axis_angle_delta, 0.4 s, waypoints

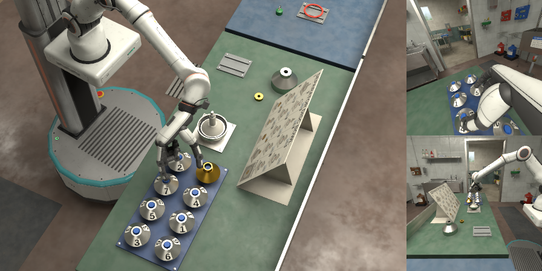R 749 -308 157, 56 -38 -74, -57 -82 0, 67, tips 21 6 177, 21 127 178, 8 62 106, -14 57 94, -30 56 84. Base. Camera 1323 -981 1671, -32 45 -83, 83 55 -2

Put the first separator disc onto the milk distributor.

position: 5.2 -9.6 -9.2; rotation: 0.13 0.24 -0.96 10.9; gripper: 6.7; thumb: 0.0 0.1 0.0; index: 0.0 0.0 0.0; middle: 0.0 0.0 -0.1; ring: 0.0 0.0 0.0; little: 0.0 0.0 0.0
